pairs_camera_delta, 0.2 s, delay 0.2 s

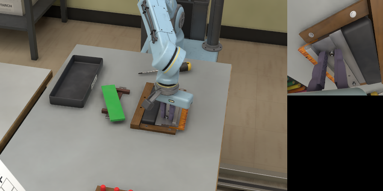R 65 55 1442, -3 82 57, -90 -27 34, 15. Camera 903, 3 -82 -57

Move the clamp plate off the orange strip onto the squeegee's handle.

position x=-2 y=-1 z=+1
